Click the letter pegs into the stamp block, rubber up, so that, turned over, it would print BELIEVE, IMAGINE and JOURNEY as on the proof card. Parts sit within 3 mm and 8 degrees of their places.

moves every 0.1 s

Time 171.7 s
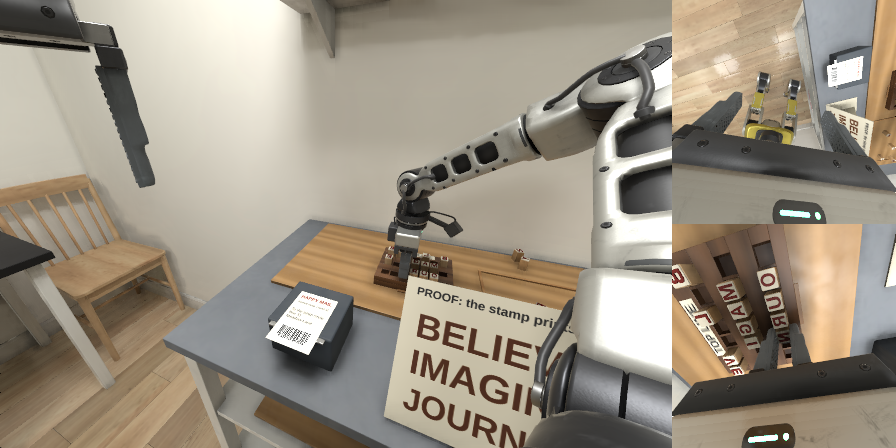C526 R540591367500600500463500407017e576500316 L452515285500600500578500562110e413494235

R500500500500500500514
R500499500500500500511
hold
hold
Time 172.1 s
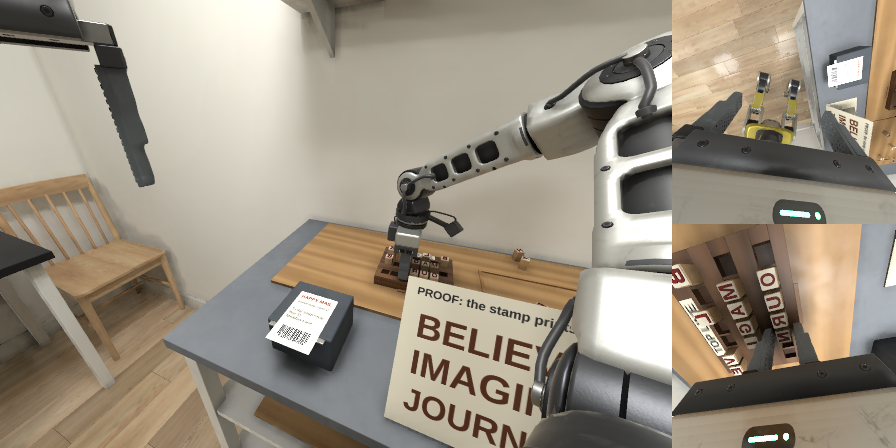C526 R540591367500600500463500407028e576499316 L452515285500600500578500562110e413494235

R500498500
R500487500
R502477499500499500504e507495491
R513480495500494500500
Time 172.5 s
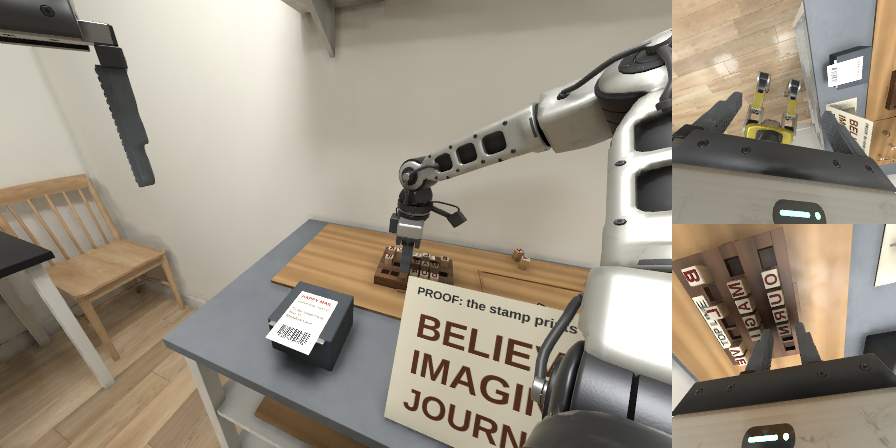C526 R541584367500600501464501407032e577498314 L452515285500600500578500562110e413494235

R527490490500487500500
R542495483500479500500
R551495478500473500500
R555496476499471500500
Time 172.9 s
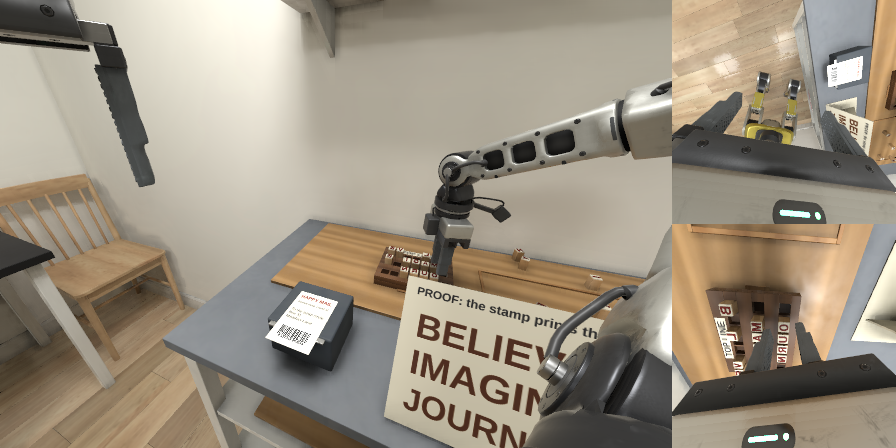C526 R559582359499600501496501400032e590499302 L452515285500600500578500562110e413494235

R557498476499471499500
R557500477500471499500
R558502477500471499500
R558504476500471499500
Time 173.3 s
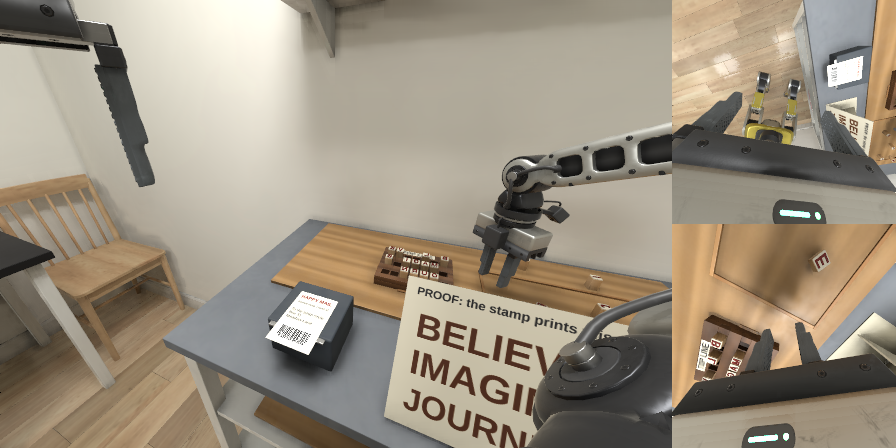C526 R584582349499600500538501408032e600500286 L452515285500600500578500562110e413494235

R556504477500472499500
R547504481499476499500
R535504486499482499500
R519505492500490500500
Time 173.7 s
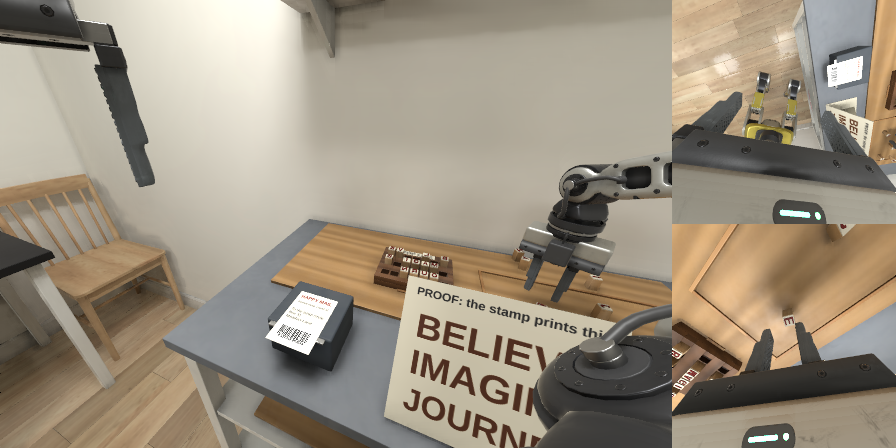C526 R601584342500600500565500424032e605502275 L452515285500600500578500562110e413494235

R507505497
hold
hold
R500500501500500499500
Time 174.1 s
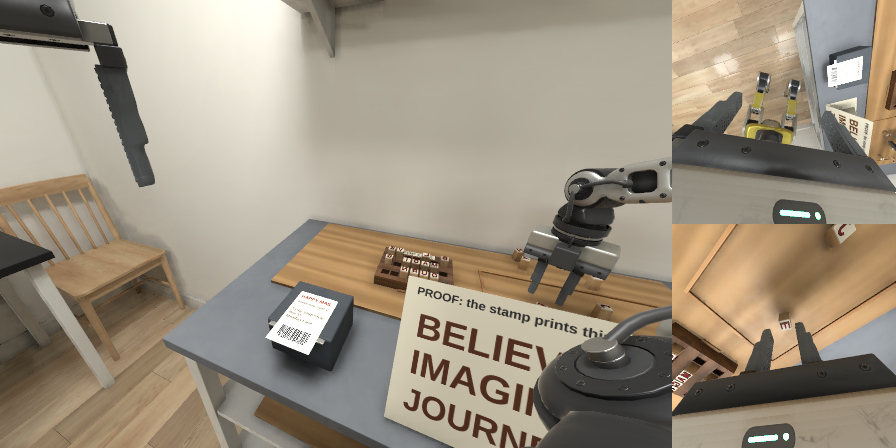C526 R602585341500600500566500425032e605503275 L452515285500600500578500562110e413494235

hold
R499501500
R500508499
R500516498
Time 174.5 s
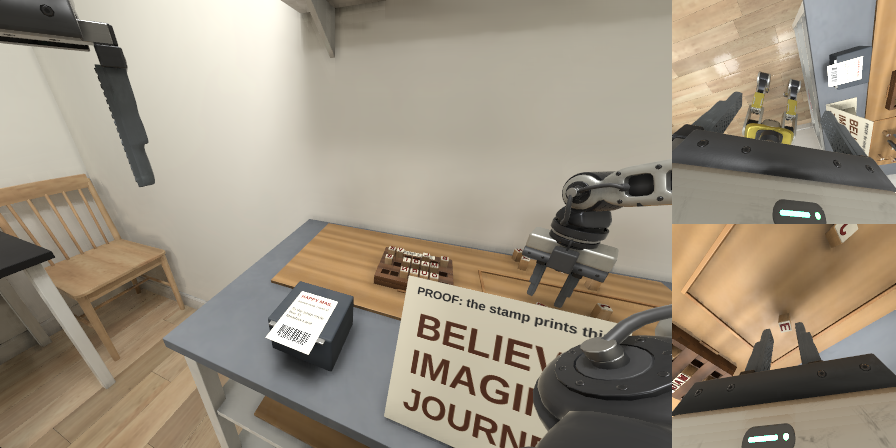C526 R602588341500600500566500425032e605503275 L452515285500600500578500562110e413494235

R500519498
R500518500
R500512500
R500506500500500500477
